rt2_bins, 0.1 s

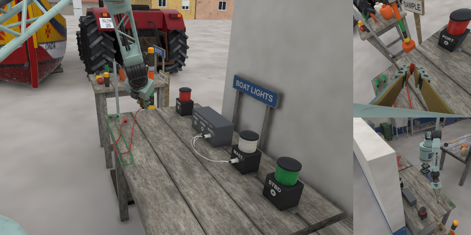R 969 -559 99, 62 -27 -74, -66 -69 -30, 14. Camera -251 -225 599, 83 -36 -42, -39 -92 3

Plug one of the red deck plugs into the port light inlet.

0 128 120 127 131 123 116 255
